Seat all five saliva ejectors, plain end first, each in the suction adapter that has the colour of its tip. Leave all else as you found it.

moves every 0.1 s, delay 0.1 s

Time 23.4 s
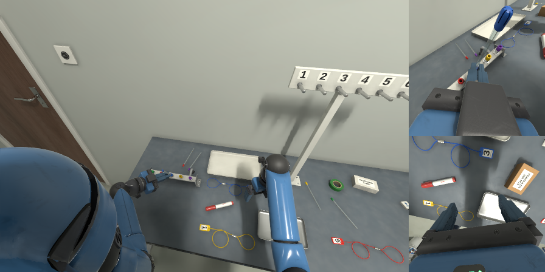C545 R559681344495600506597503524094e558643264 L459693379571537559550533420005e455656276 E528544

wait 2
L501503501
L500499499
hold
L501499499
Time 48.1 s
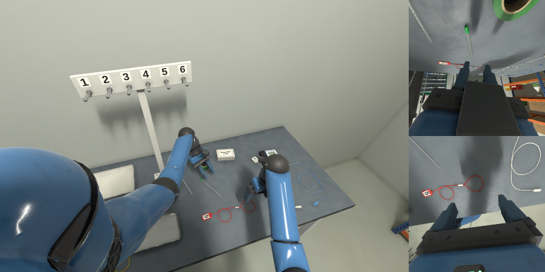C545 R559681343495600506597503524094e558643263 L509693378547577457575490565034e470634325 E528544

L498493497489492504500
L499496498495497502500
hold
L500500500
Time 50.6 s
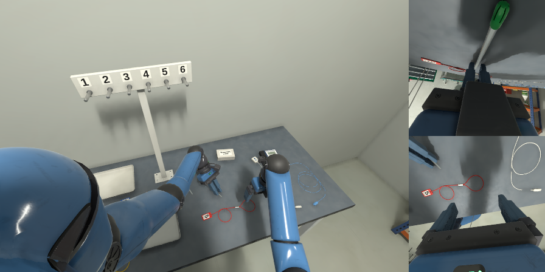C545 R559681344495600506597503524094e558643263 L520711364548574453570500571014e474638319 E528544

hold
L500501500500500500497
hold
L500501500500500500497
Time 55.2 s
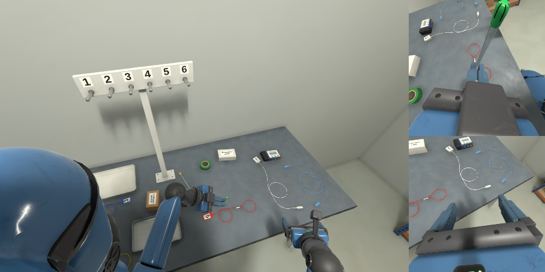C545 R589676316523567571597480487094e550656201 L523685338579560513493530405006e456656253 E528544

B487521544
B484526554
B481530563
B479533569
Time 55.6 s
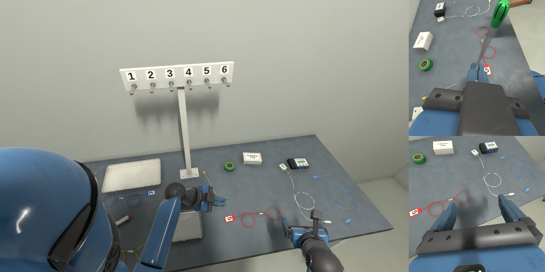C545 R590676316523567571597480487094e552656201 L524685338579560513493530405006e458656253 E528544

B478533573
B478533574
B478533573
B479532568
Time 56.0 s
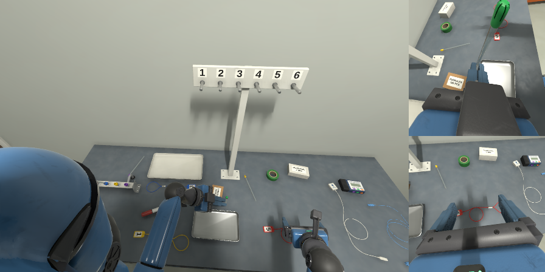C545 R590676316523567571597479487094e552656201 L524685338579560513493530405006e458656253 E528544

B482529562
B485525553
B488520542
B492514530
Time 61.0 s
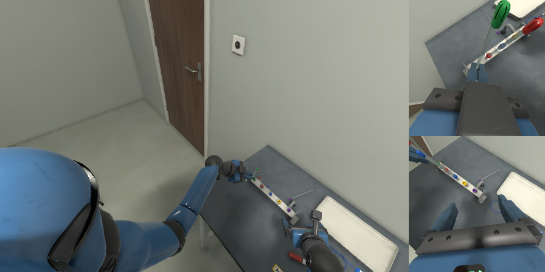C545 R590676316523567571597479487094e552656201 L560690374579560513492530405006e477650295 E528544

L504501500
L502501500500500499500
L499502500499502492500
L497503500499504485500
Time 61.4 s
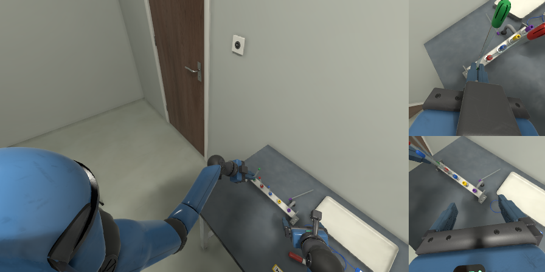C545 R590676316523567571597479487094e552656201 L561690374580559512492530405006e477650296 E528544

L496504501499505484500
L496504501499505486500
L498503501499503492500
hold
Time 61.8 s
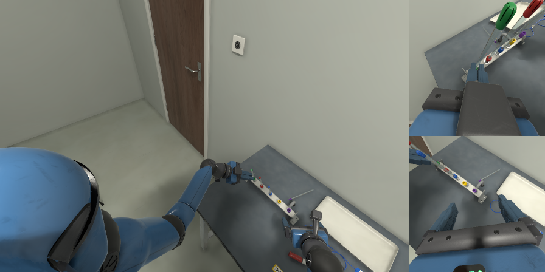C545 R590676316523567571597479487094e552656201 L560692374592539506493530405006e476649300 E528544

L500501500
hold
L500501500500500500490
L501501500
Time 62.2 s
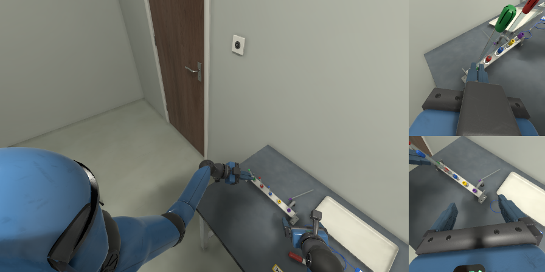C545 R590676316523567571597479487094e552656201 L560692374592539505493530405006e476649300 E528544

L502502500
L502502501
L502503501
L503505501
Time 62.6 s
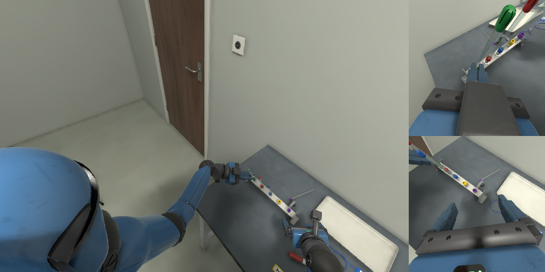C545 R590675316523567571597479487094e552656201 L560692374592538505493530405005e476649300 E528544

L503507502
L503507502
L503509502
L503509502
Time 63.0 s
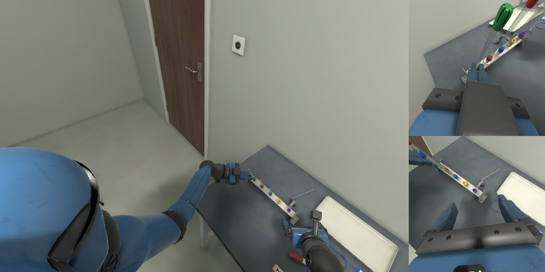C545 R591675317523567571597479487094e553656202 L561693375593537505493531405005e477648303 E528544

L502508502
L503507502
L504507502
L504507501
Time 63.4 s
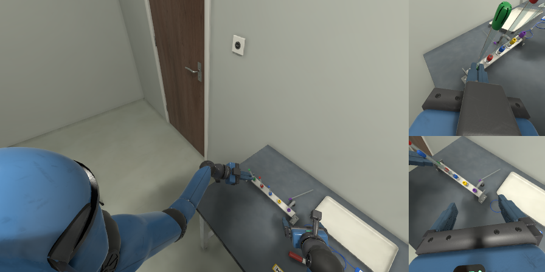C545 R591675317523567571597479487094e553656202 L561694376593537505493530405005e478647304 E528544

L504507500
L503507500
L503507501
hold
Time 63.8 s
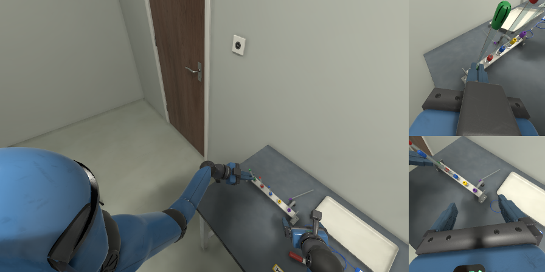C545 R591675317523567571597479487094e553656202 L561694375593537505493531405005e477648303 E528544

hold
hold
L501503500
L500499498
L500498498
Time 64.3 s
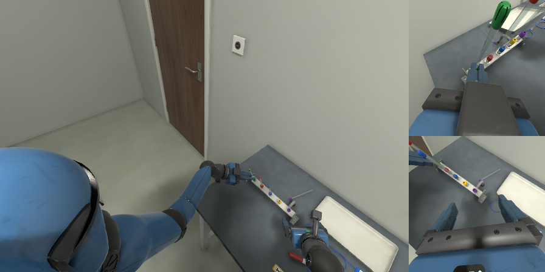C545 R590675316523567571597479487094e552656201 L561694375592538505493530405005e477648301 E528544

hold
hold
L500498498500500500514
hold
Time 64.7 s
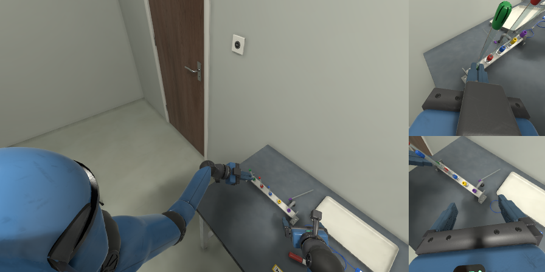C545 R590675316523567571597479487094e552656201 L561694374592539506493530405005e476648300 E528544

hold
hold
hold
hold
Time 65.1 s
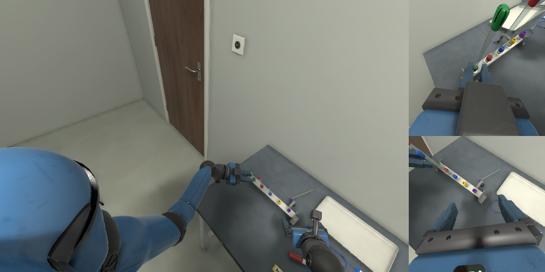C545 R590675316523567571597479487094e552656201 L561693374592539506493530405019e476649300 E528544

L500500501
hold
hold
hold
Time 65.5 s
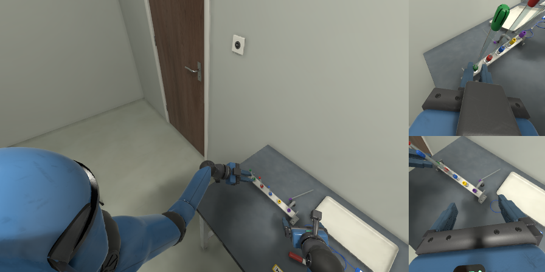C545 R590676316523567571597479487094e552656201 L561693374592539506493530405019e476648300 E528544

E498500
E483500
E456500
E422500
E392500
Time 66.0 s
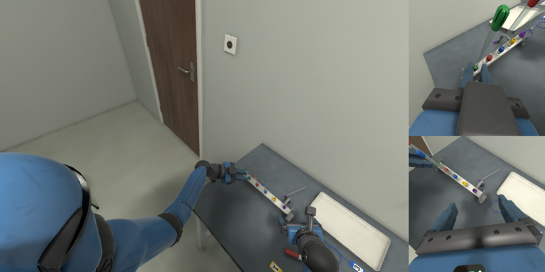C545 R580676325516567573598479498094e555656207 L545693380591539515503530405019e469648297 E522544

E372500
E365500
E371500
E392500
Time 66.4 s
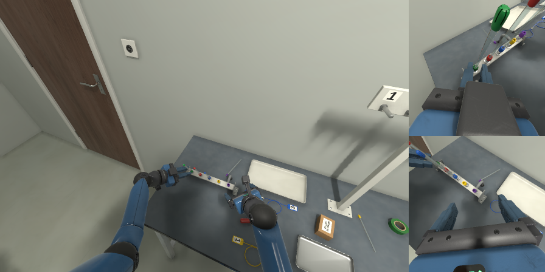C545 R519676351476567570585479549094e559656237 L461693380570539560552530420019e438648270 E491544

E424500
hold
hold
hold
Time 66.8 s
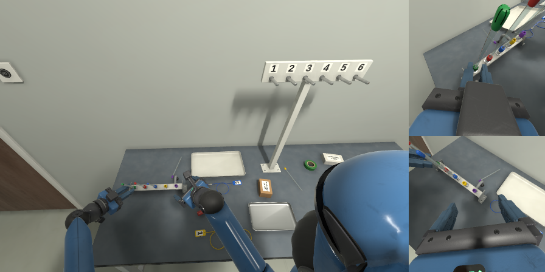C545 R480676350455567559565479573094e553656254 L415693358547539579575530441019e429648247 E472544

hold
hold
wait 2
R505502505501498496460 L497497495
R512506511503495491460 L491494487500500500515
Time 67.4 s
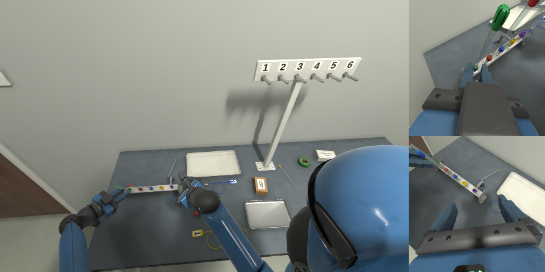C545 R479676350454567558564479574094e553656255 L413693357546539580575530442019e429649245 E471544

R522510519504491484460 L480491475499499502500
R533514527505486477500 L468490465497497504500
R541515531506482474460 L455496463493492508500
R546516531505480473467 L445504465491487511500
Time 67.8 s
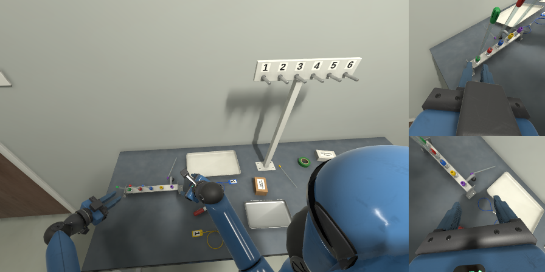C545 R490681360464574556541459581060e547657260 L402690345541544580576532444034e429652237 E471544

R549515529503478474500 L441507466490485513500
R551513527502477475500 L440506465489483514500
R552511525502476476500 L441503463489482513500
R554509523501475478500 L443500460490482513500
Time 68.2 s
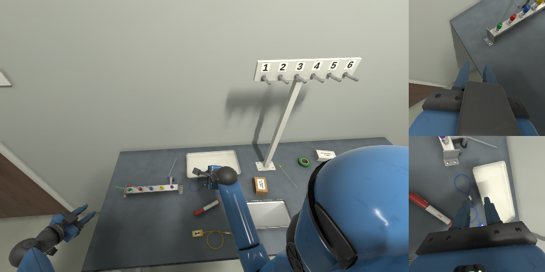C545 R512687372476583550494447585034e544657269 L377692329512561578581539457034e430653230 E471544

R556507520501474480500 L445498456490482513500
R557506518501473481500 L446495454490482513500
R559505516501472482500 L449492452491481512500
R561503515501472484500 L452489449491481512500
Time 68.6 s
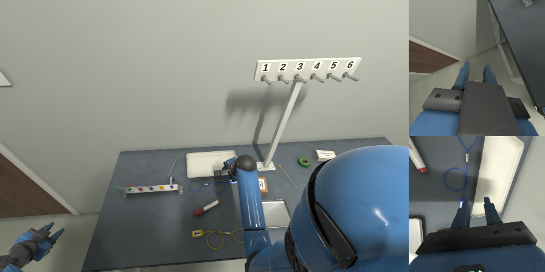C545 R536690381482589543447455571034e545656280 L353690310480571567582549472034e431654226 E471544

R563502512502472485500 L455486447491481512500
R563501509503472486500 L459484445492481512500
R564500506503472487500 L463482443492481512500
R565498503504473488500 L466480443492482512500
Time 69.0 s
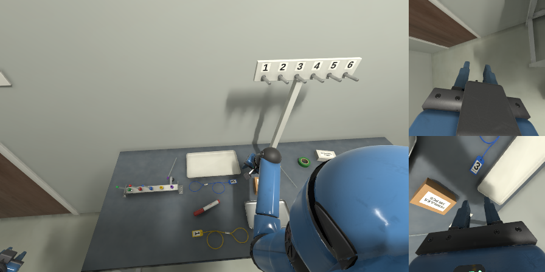C545 R564691386484591539414468539034e552654289 L334684286451572549578561488034e434655222 E471544

R565497500505473488500 L474481451494485510500
R565497497505473488500 L481484461495488508500
R565496494506474488500 L488489473496491505500
R562495491507476489500 L493493484498494503500
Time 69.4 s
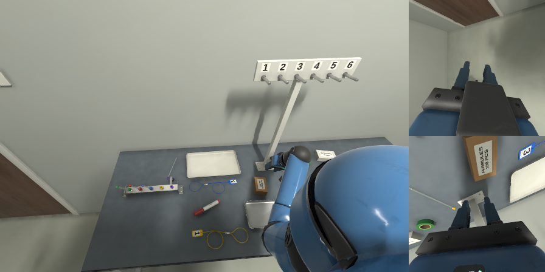C545 R592690386484591539402483499034e563650296 L324677267433568531571570498034e435656220 E471544

R554495489506479490500 L497496493
R544495489505483491500 L499499498
R529496492504489494500
R517497495502493496500
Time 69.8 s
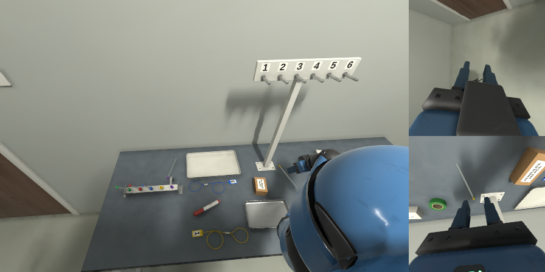C545 R614688381484589542405497469034e572647297 L323675264431567527570572500034e435656219 E471544

R508499498
hold
R500500500
hold
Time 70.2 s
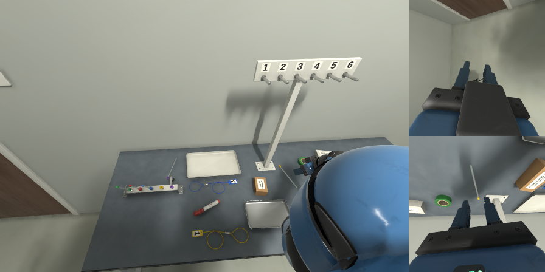C545 R617688380484589542406500465034e573646297 L323675264431567527570572500034e435656219 E471544

hold
hold
R499499500
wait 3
R499504502501500500497
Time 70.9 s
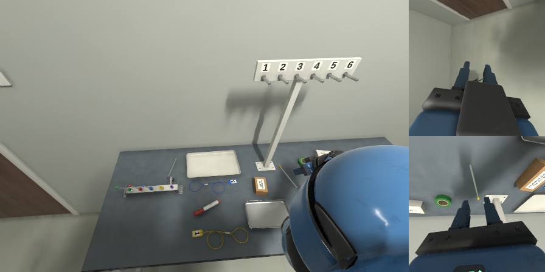C545 R617688380484589542406500465034e573646297 L323675264431567527570572500034e435656219 E471544

R498509505
R496517510
R495524515500500500497
R495529518
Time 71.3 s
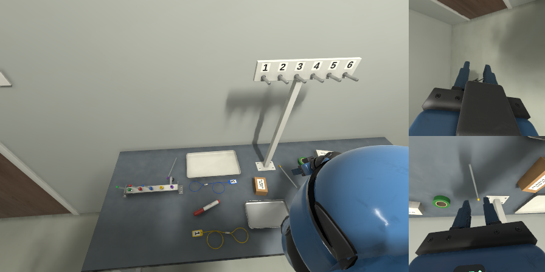C545 R616693384484589543406500465029e573646299 L323675264431567527570572500034e435656220 E471544

R495531518500500500497
R495530515
R496526511501501499497
R498518506
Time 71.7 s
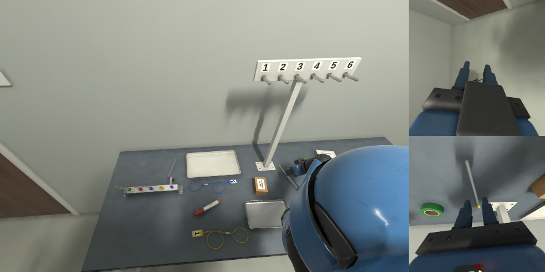C545 R614707391484589543406500465023e574643304 L323675264431567527570572500034e435656219 E471544

R499510503500500500497
R500506501
R500504500500500500497
R500502500
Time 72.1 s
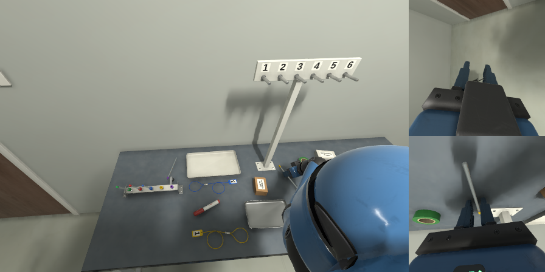C545 R613712392484589543406500465017e575642305 L323675264431567527570572500034e435656219 E471544

hold
R500501499500500500497
hold
R500501500500500500497
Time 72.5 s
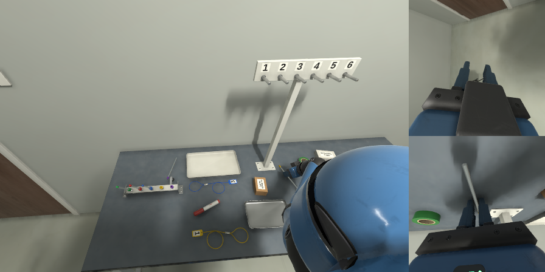C545 R613712392484589543406500465014e575642305 L323675264431567527570572500034e435656220 E471544

hold
R500501500500500500497
hold
R500501500500500500497
